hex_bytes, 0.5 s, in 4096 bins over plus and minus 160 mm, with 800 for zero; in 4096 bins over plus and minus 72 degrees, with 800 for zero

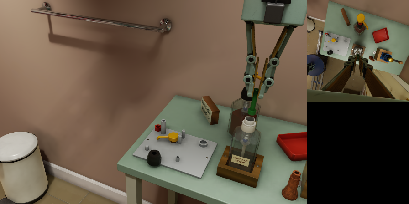R 245 338 623, 0 100 0, 95 0 -32, 10. Camera 600, 0 52 85, 100 0 0

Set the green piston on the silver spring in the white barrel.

80E7F3976800800800F44
